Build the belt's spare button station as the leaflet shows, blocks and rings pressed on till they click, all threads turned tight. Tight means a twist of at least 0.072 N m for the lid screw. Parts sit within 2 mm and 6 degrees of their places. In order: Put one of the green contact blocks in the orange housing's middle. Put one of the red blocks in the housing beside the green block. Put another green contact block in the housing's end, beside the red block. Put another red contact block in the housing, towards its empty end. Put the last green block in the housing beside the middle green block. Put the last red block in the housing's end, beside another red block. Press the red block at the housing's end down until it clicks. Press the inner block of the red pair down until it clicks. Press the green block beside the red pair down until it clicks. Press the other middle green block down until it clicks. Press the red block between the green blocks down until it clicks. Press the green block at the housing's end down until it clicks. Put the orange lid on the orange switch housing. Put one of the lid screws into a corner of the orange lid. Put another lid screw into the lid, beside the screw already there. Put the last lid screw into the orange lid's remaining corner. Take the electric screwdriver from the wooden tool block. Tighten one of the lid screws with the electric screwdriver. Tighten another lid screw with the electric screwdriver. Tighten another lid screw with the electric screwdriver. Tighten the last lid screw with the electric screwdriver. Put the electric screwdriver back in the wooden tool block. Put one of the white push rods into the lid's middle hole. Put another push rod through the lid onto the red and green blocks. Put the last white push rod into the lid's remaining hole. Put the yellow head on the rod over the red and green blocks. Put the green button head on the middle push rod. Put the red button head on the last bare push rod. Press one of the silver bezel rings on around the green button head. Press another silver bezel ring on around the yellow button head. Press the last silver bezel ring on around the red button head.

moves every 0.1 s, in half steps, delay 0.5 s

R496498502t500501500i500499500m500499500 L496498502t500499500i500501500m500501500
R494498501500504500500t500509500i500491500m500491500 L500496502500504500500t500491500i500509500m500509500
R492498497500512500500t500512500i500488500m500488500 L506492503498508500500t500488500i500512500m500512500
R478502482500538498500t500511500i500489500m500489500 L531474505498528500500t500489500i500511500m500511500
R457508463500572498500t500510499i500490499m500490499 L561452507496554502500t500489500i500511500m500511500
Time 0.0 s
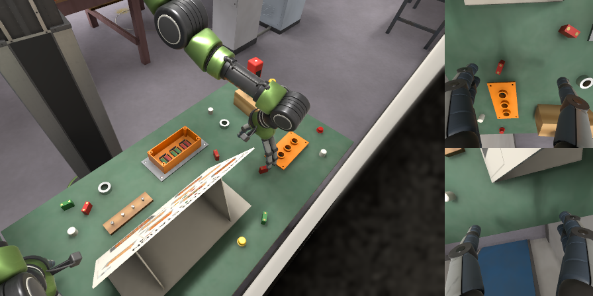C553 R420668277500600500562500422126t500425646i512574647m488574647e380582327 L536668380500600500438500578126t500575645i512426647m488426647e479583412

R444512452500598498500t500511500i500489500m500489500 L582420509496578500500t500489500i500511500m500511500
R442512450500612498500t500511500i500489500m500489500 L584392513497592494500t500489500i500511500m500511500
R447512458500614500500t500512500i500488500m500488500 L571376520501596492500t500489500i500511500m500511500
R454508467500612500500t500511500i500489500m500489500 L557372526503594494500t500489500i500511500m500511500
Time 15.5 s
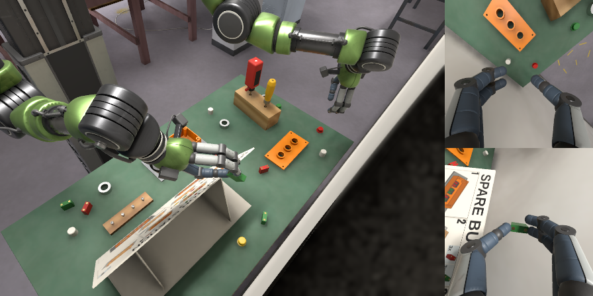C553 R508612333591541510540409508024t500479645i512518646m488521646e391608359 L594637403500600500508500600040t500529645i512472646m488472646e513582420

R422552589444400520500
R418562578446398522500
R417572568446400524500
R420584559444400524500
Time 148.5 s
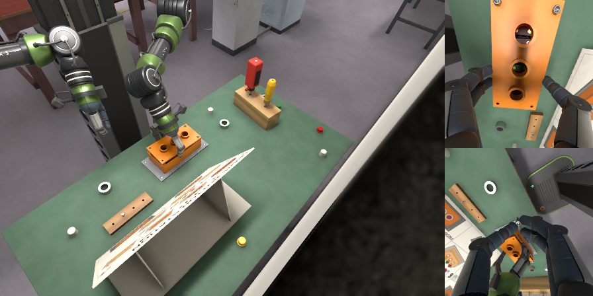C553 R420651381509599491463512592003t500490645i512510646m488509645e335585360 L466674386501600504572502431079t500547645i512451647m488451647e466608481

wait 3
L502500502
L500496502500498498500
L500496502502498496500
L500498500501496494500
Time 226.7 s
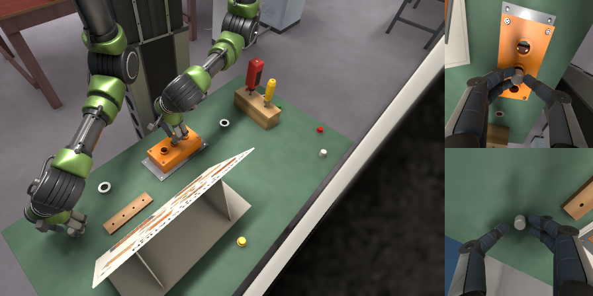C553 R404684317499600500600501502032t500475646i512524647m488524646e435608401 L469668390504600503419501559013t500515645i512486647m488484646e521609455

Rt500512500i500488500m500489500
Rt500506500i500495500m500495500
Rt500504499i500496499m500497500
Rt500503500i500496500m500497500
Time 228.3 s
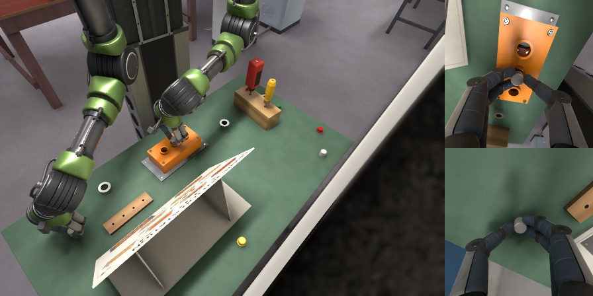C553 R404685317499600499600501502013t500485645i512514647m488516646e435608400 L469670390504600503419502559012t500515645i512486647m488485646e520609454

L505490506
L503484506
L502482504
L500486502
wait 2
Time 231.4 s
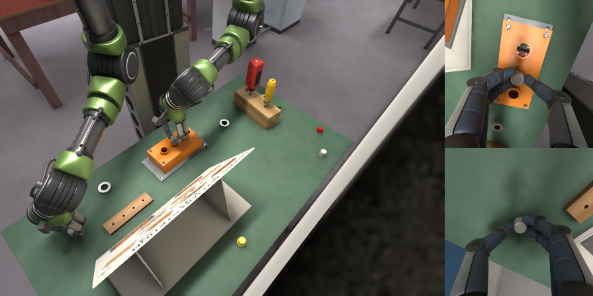C553 R404685317499600499600501502013t500485645i512514647m488516646e435608400 L469669390495599486420504560012t500515646i512486646m488485646e525608464

hold
hold
hold
Lt500498499i500502499m500502499
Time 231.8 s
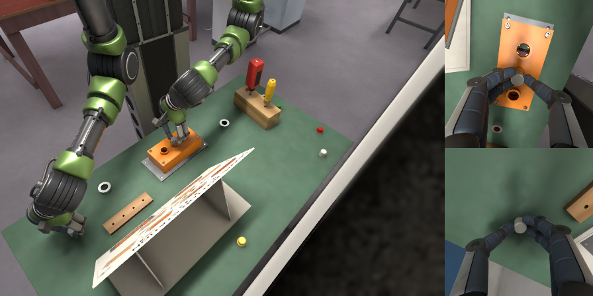C553 R404685317499600499600501502013t500485645i512514647m488516646e435608400 L469671390495599486420504560012t500515646i512486646m488485646e525608464

Rt500503500i500495498 Lt500501500i500501500m500501500
Lt500502500i500498500m500498500
Lt500503500i500497500m500497500
Rt500504499m500498500 Lt500503500i500496500m500495500
Lt500504500i500496500
L500500500
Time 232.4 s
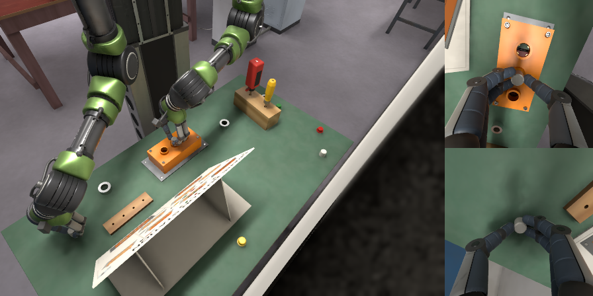C553 R404685317499600499600501502013t500485645i512514647m488516646e435608400 L469671390495599486420504560013t500516646i512486646m488485646e525608464

Li500498500
R500492502
R498480502 Li500499500
R504466502502498500500
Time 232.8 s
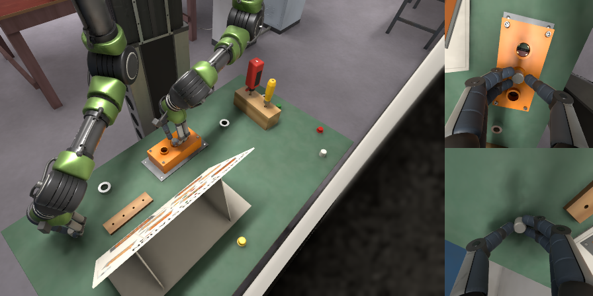C553 R404685317499600499600501502013t500485646i512514646m488516646e435608400 L469671390495599486420504560019t500519646i512483647m488482646e525608464

R515452504504496504500
R546454511514486513500 L500492502
R585470522525476523500 L498480502502498500500
R619482539534458530500 L508472501498504498500t500504500i500496500m500496500
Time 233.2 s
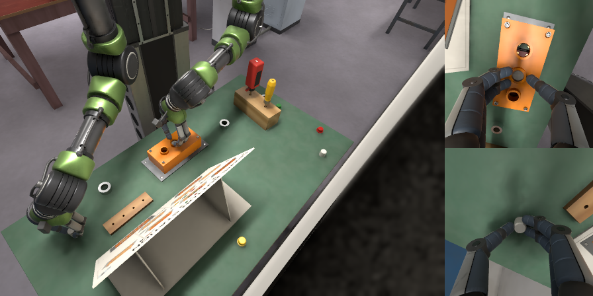C553 R404685317499600499600501502013t500485646i512514646m488516647e435608401 L469671390495599486420504560024t500521646i512481647m488480646e525608464

R637480555534442530500 L526472499490512497500
R633474571525428525500 L556478496479526492500
R615470588512416517500 L592488498468542488500
R596470598501410506500 L619496503462554482500
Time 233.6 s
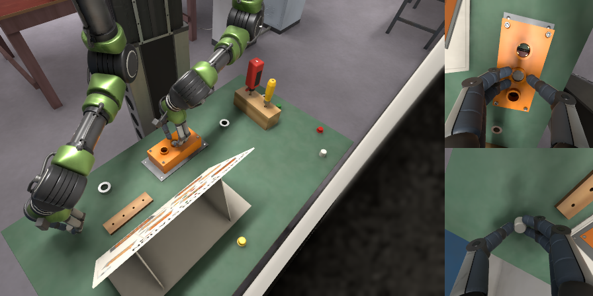C553 R410677319493600506599507509013t500485646i512514646m488515647e433607402 L469670390495599487420504559024t500521646i512480647m488480646e525608464

R576472602496412496500 L628498508463554478500
R562472600495420489500 L624498510467550476500
R553474597494426485500 L620496508471544475500
R551476597499430478500 L623500504477542474500
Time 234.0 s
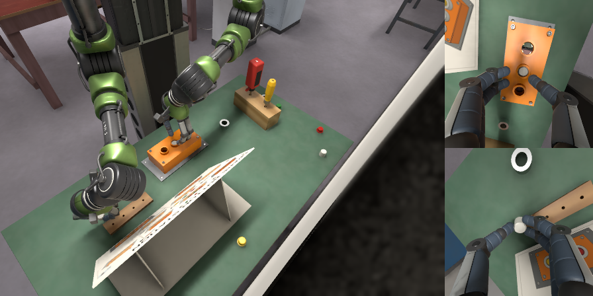C553 R430674328473595515589518542013t500485646i512514646m488515647e422606404 L475666389496598480426511566031t500525646i512477647m488477646e527607469

R554478601507432473500 L629504499483540474500
R554480607515434472500 L633508497491538473500
R553482613519434474500 L636506495499540472500
R550484617522434477500 L638506492505542473500
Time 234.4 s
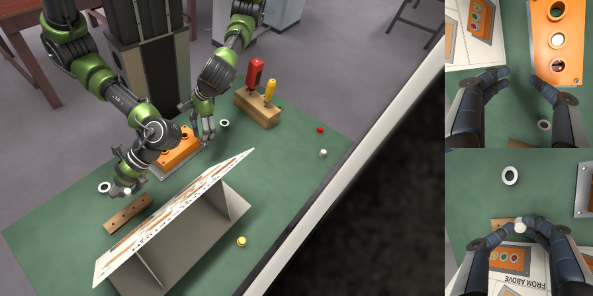C553 R445668346472596495553520582013t500485646i512514646m488515647e398600406 L499665390497591458455536582032t500525646i512476647m488476646e526604482

R543488610520438482500 L648504489513548476500
R537492594516444484500 L660504488522554477500
R523506562511464491500t500505498i500497499 L670504489530558478500
R512522531 L674506490534562480500
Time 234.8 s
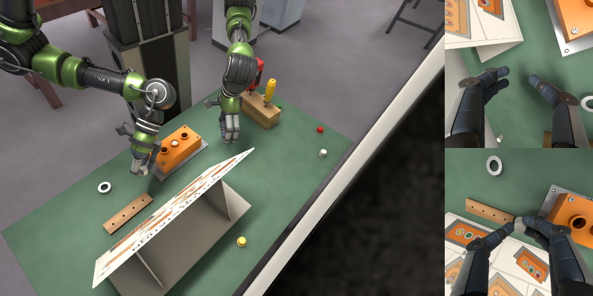C553 R453665362487599491524512596013t500485646i512514646m488515647e380593384 L518666389499588452478547585032t500525646i512476647m488476646e516603486

R503524510 L674512494534564482500
L673516498534566482500
R498504502500502500500 L672526507532566482500
L671532513532566482500
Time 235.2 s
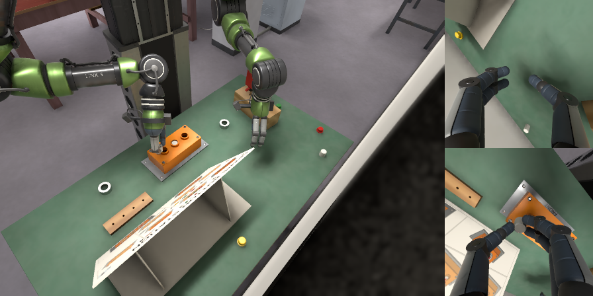C553 R461663380500600499486501599013t500485646i512514646m488515647e384591360 L547667387497592461515539591032t500525646i512476647m488476646e511607472

L660536524530562482500
L643532532526554485500
L596528529519536490500
L546524517
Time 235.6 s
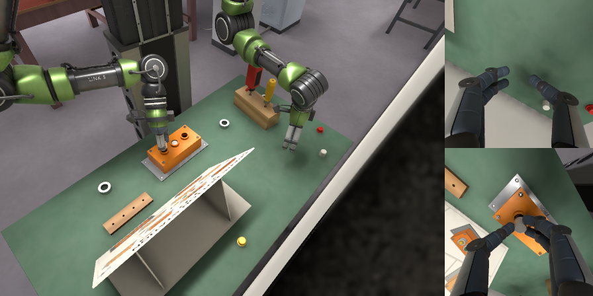C553 R462666381500600500485500599013t500485645i512514646m488516647e385592359 L573669387494598479548521585032t500525646i512476647m488476646e520609453

R498500502 L511516507
L500508500
hold
hold
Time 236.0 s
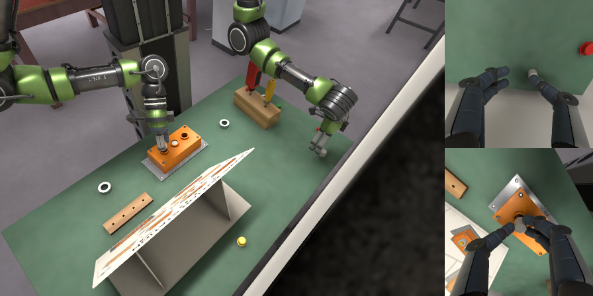C553 R462666381500600500485500599013t500485645i512514646m488516647e385592359 L601676392498600499577502564032t500525646i512476647m488476646e529608443

hold
hold
hold
R500508500 L500512502
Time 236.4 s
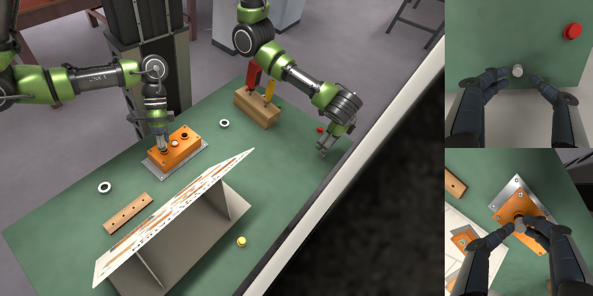C553 R462666381500600500485500599013t500485645i512514646m488516647e385592359 L603678393500600500579500562032t500525646i512476647m488476646e530608443

R500516498502500500500 L500526504
R500524498 L500536504
R498522500 L500536502
R498516502 L498524502
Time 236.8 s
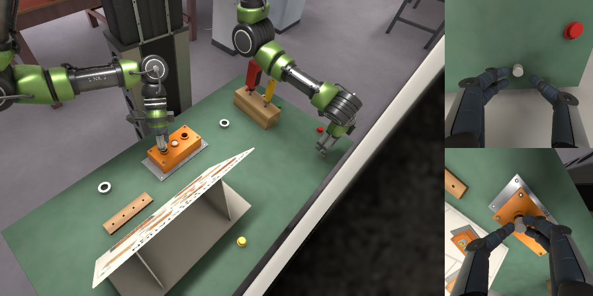C553 R462666381500600500485500599013t500485645i512514646m488516647e385592359 L603678393500600500579500562032t500525646i512476647m488476646e530608443

L500512502498498498500
hold
hold
L498498502500500500500
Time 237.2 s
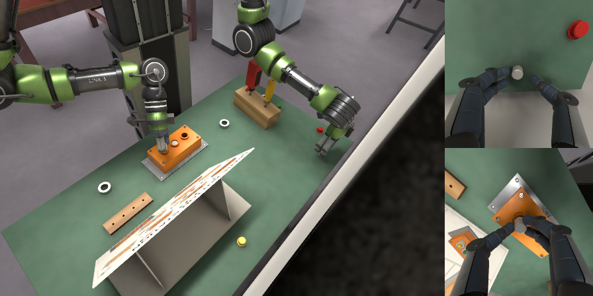C553 R462669381500600501485499599013t500485645i512514646m488516647e384592361 L603683393500600500579500562032t500525646i512476647m488476646e531608442

Lt500495500i500504500m500504500
Lt500488500i500511500m500511500
Lt500496499i500503500m500502500
Lt500497500i500503500m500502500
